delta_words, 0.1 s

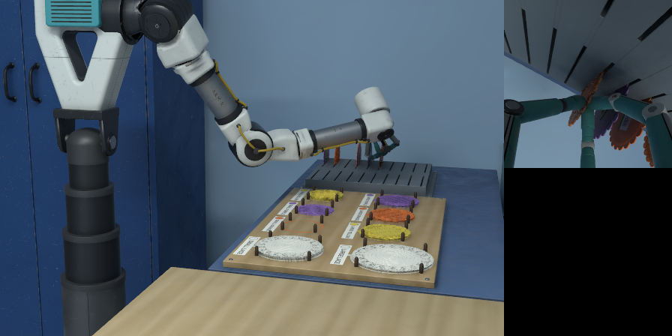R 386 441 2181, 23 61 76, -96 0 28, 0, tips 0 -9 199, 4 3 199, -5 3 199. Base. Camera 1300, 0 22 98, 100 0 0

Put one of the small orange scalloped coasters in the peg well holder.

R left 1 up 8 near 4 open 1t500511497i487492494m513493494 B500500500
